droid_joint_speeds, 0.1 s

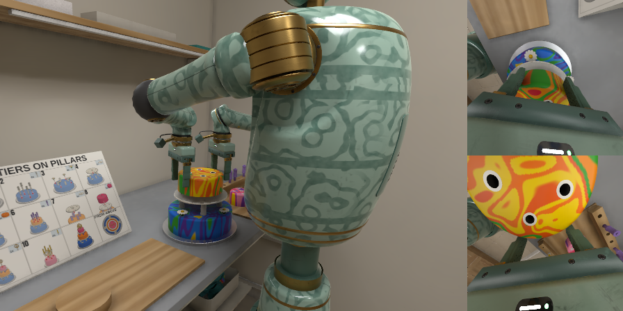R joints 37 45 -53 120 99 -126 44, 353 -215 996, 0 -1 -100, 86 -52 1, 78. L joints 76 -6 -97 66 105 -96 -17, 434 -78 992, 1 3 -100, 86 -51 -1, 77. Torso joints 473. Base. Camera -108 699 1292, 40 -89 -21, -91 -42 6

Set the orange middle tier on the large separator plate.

[-0.08, 0.02, 0.00, 0.02, -0.11, 0.05, 0.02, 0.30, -0.05, -0.03, -0.01, -0.03, -0.05, 0.04, -0.03, 0.31, 0.000, 0.000, 0.000, 0.00]
